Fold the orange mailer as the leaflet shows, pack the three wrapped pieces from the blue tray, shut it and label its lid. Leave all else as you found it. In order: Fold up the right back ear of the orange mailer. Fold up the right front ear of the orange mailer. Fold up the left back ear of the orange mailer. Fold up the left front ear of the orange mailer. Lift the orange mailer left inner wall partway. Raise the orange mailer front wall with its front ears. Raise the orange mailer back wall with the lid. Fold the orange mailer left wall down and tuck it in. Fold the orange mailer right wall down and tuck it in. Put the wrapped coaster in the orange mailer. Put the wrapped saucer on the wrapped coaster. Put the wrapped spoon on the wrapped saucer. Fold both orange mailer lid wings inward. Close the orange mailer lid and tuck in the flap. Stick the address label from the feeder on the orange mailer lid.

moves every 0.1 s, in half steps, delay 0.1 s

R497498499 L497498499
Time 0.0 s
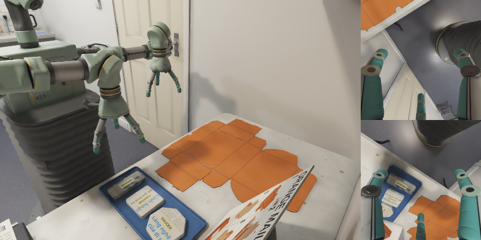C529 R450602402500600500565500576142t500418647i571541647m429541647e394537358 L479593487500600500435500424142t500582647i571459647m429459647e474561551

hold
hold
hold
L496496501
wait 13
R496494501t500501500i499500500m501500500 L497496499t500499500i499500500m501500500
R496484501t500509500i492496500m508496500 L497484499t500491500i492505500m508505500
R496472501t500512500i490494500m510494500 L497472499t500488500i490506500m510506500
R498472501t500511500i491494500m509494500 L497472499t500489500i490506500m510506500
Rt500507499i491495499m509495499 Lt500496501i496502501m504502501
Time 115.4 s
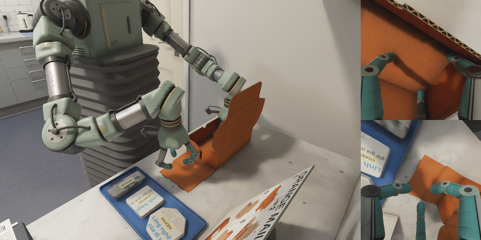C529 R497619388508599508568488572039t500472635i524514632m476513632e427579370 L550632445500600499472501596118t500567646i558467647m442466647e527571512

R490532491503500497500t500500497i501501501m499501501
R493528494t500510494i489493494m512494494
R497526499t500501499i501501501m499501501
R500524500t500499500
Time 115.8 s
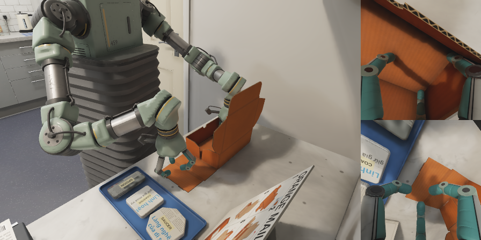C529 R496624387509599510568486572032t500473632i520511630m481511630e423582373 L550632445500600499472501596118t500567646i558466647m442466646e527571512

R500524500i506504503m493504503e497518520
R500522500
R500516500
Ri501500500
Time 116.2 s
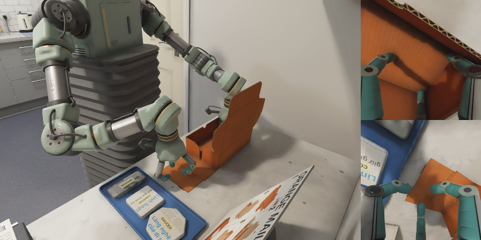C529 R496628387510599510568486572043t500470633i525515633m474515633e422585375 L550632445500600499472501596118t500567646i558466647m442466646e527571512

Lm502501501
hold
Lt500495502
hold
R501502502
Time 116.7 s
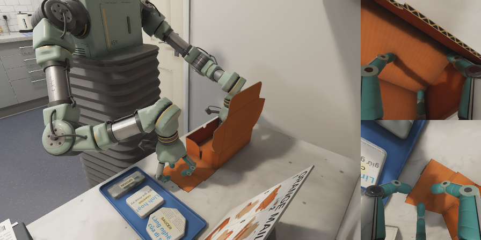C529 R496629387510599510568486572043t500470633i526515633m474515633e422586376 L550632445500600499472500596118t500567647i558467647m442466646e527571512

R505516509 Lt500495501
R512532515
R512540515
R509540512 Lt500495500
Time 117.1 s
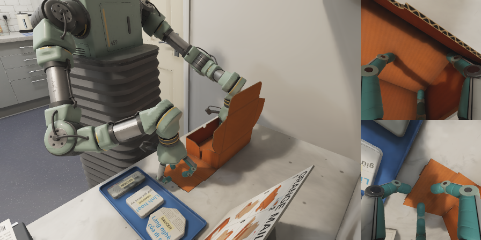C529 R497631388510599510568486572043t500470633i526515633m474515633e423587378 L550632445500600500472500596118t500567647i558466647m442466646e527571512

R509528513 Lm502501501
R512514515501500497500
R511496513509500490500
R507486508521500481500e476510505
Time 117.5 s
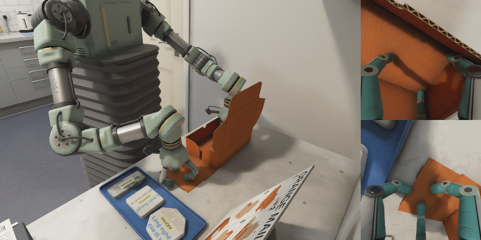C529 R499635389510599510568486572044t500470632i526515633m474515633e424589381 L550632445500600499472501596118t500567647i558466647m442466647e527571512

R502480506529500474500 Li499498500
R501476504533500470500
R501470502532500471500
R503464503529500474500t500505498
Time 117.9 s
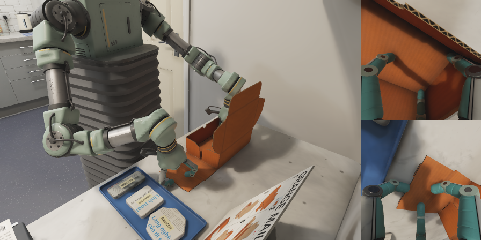C529 R499633390522595523565468569046t500466634i526515633m474515633e419590381 L550632445500600499472501596118t500567647i558467646m442467647e527571512

R508454510521500481500t500506498 Lm503501501
R516444520t500507498
R528432534t500507498e528486489
R536430542t500508497
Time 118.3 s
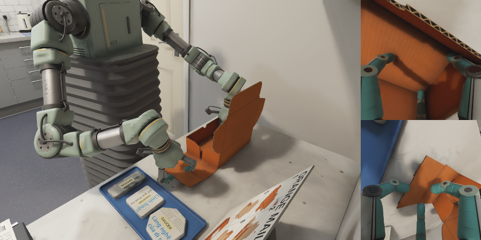C529 R500626390530590532562456565046t500467634i526515633m474515633e414590379 L551632445500600499472501596118t500567647i557466646m441467647e527571512

R518452525502498499500 Li500499501
R492486495498498501500t500506498
R465530466493500505500t500501501 Li500500501
R457560455490500508500t500497502
